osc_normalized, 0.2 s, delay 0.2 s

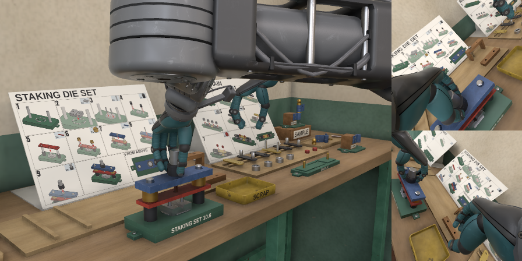R 549 43 185, 0 0 -100, 78 62 -1, 28, tips 15 25 124, 21 68 125, 4 68 126, -12 69 122. L 515 295 123, 0 -1 -100, -99 15 0, 28, tips 14 -25 124, 21 -68 126, 4 -67 125, -12 -61 122. Base. Camera -165 759 354, 78 -60 -18, -61 -80 0

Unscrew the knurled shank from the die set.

[0.000, 0.000, 0.000, 0.000, 0.000, 0.000, 0.42, 0.000, 0.000, 0.000, 0.000, 0.000, 0.000, 0.000, 0.000, 0.000, 0.000, 0.000, 0.000, 0.005, 0.005, 0.000, -0.008, 0.009, 0.686, 0.73, 0.000, 0.000, 0.000, 0.000, 0.000, 0.000, 0.000, 0.000, 0.000, 0.000, 0.000, 0.000, 0.000, 0.000, 0.000]
